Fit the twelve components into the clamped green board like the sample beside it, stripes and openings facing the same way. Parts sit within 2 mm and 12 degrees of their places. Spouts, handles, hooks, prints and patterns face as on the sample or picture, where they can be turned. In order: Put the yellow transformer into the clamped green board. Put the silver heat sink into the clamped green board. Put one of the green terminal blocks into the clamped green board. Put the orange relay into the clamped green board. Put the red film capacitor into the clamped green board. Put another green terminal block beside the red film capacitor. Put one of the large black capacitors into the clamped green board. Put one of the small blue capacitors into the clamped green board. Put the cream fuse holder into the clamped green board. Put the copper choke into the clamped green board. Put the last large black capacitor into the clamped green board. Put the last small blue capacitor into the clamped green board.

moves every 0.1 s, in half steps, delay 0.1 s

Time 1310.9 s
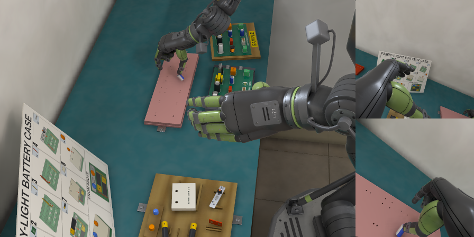C545 R479737547478598502404478518031t512509625i515568625m506543574r490540566l479539559e555662596 L514636404472554579594500534096t515512623i521394624m504394625r487393622l472396602e587673355

hold
hold
hold
hold
hold
hold
hold
hold
hold
hold
hold
hold
Rt505548487
hold
hold
hold
hold
hold
hold
hold
hold
hold
hold
hold
hold
hold
hold
hold
hold
hold
hold
hold
hold
hold
hold
hold
hold
hold
hold
hold
hold
R473516518
hold
hold
hold
hold
hold
hold
hold
hold
hold
hold
hold
hold
hold
hold
hold
hold
hold
hold
hold
hold
hold
hold
hold
hold
hold
hold
hold
hold
hold
hold
hold
hold
hold
hold
hold
hold
hold
hold
hold
hold
hold
hold
hold
hold
hold
hold
hold
R473516518
hold
hold
Rt505549487
hold
hold
hold
hold
hold
hold
hold
hold
hold
hold
hold
hold
hold
hold
hold
hold
hold
hold
hold
hold
hold
hold
hold
hold
hold
hold
hold
hold
hold
hold
hold
hold
hold
hold
hold
hold
hold
hold
hold
hold
hold
hold
hold
hold
hold
hold
hold
hold
hold
hold
hold
hold
hold
hold
hold
hold
hold
hold
hold
hold
hold
hold
hold
hold
hold
hold
Rt506549487
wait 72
R480516516t506547488i500503500
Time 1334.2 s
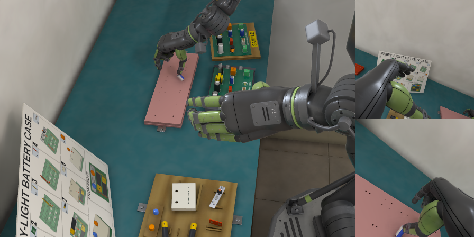C545 R478737547478598502404478518033t512507625i515568625m506543574r490540566l479539559e555662595 L514636404472554579594500534096t515512623i521394624m504394625r487393622l472396602e587673355

R486516515
R493514513
R498514510
R500512508502502509500
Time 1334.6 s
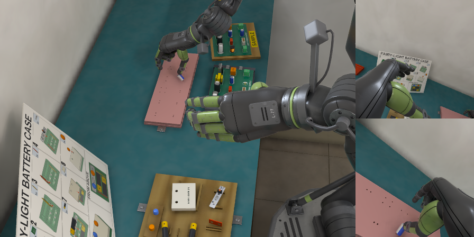C545 R480737547478597503404477518029t513512624i515570626m506543574r490540566l479539559e556662596 L513636404472555579594500534096t515512623i521394624m504394625r487393622l472396602e587673355

R502510507
R501506504502500507500t505536489e503504503
R501504504t504532490e500498500
R503504503t504522493e503504503
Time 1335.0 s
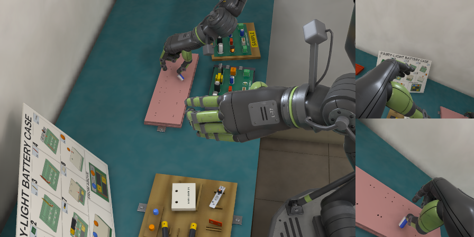C545 R482737547476597503405476518001t516540619i515570626m506543574r490540566l479539559e557663597 L513636404472555579594500534096t515512623i521394624m504394625r487393622l472396602e588673355

R517500496t499484507e507504506
R519494497t498475509
R517492498500500500500t498477507
R513498499
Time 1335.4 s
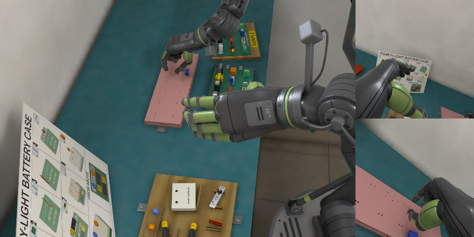C545 R484738547475597504405475518010t516532623i515570626m506543574r490540566l479539559e558663598 L512636404472555579594500534096t515512623i521394624m504394625r487393622l472396602e588673355

R506498500
Rt500498501
hold
R502498500
